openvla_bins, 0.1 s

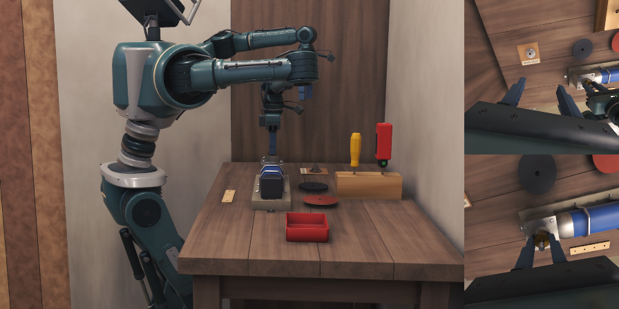R 131 -15 1841, 0 98 19, -8 19 -98, 29. L 257 -203 1983, 1 98 18, -45 16 -88, 62. Base. Camera 448, 0 -98 -18

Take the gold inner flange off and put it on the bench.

128 119 126 128 128 128 2 128 128 128 128 128 128 144 128 128 128
